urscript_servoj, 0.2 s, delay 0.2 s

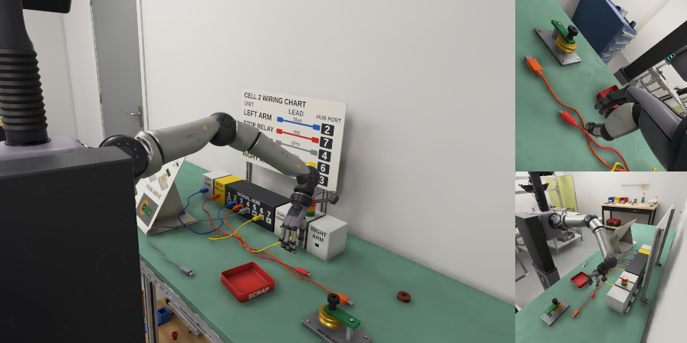R joints 140 72 -90 62 19 -81 145, -73 -580 82, -11 -3 -99, -27 96 0, 26, tips 12 20 104, 18 59 106, 4 59 105, -11 59 102. Torso joints 822. Base. Camera -658 47 585, 74 -60 -32, -62 -79 4
servoj([2.4408, 1.2645, -1.5795, 1.0892, 0.3370, -1.4197, 2.5256])
rq_move(173)
set_thumb([0.012, 0.020, 0.104])
set_index([0.018, 0.059, 0.106])
set_middle([0.004, 0.059, 0.105])
set_ring([-0.011, 0.059, 0.102])
set_torso([0.822])
set_base([0.000, 0.000, 0.0000])

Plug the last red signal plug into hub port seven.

servoj([2.4381, 1.3159, -1.5660, 1.0385, 0.3323, -1.4147, 2.5347])
set_thumb([0.012, 0.021, 0.104])
set_index([0.017, 0.059, 0.106])
set_base([0.000, 0.000, -0.0002])
